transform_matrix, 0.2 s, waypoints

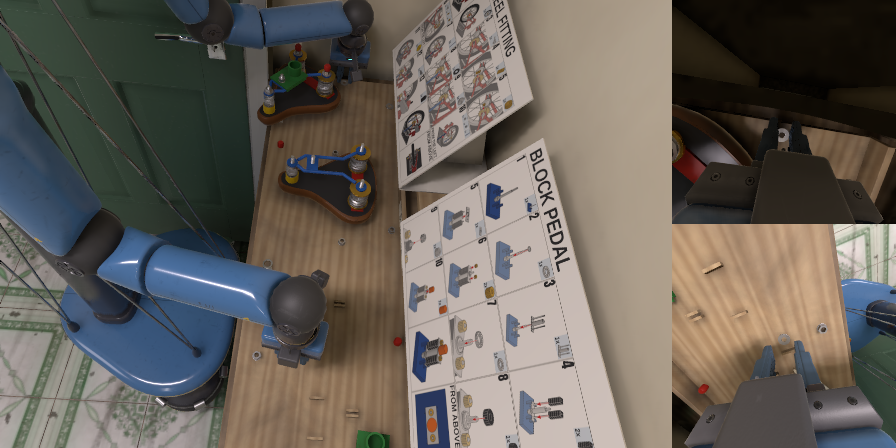R 436 -318 63, 0 0 -100, -98 18 0, 30. L 514 433 29, 0 26 -97, 100 0 0, 19. Base. Camera 432 -544 865, 7 52 -85, 99 3 11
right matrix: -0.176 -0.984 -0.001 0.436 -0.984 0.176 -0.001 -0.318 0.002 0.001 -1.000 0.063; gripper: 0.030
left matrix: -0.001 1.000 -0.002 0.514 0.966 0.001 0.258 0.433 0.258 -0.001 -0.966 0.029; gripper: 0.019
base: 0.000 0.000 0.000

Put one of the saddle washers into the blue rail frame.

right matrix: -0.176 -0.984 -0.002 0.436 -0.984 0.176 -0.002 -0.318 0.002 0.001 -1.000 0.063
left matrix: 0.034 0.999 0.009 0.517 0.966 -0.036 0.258 0.414 0.258 0.000 -0.966 0.065; gripper: 0.016
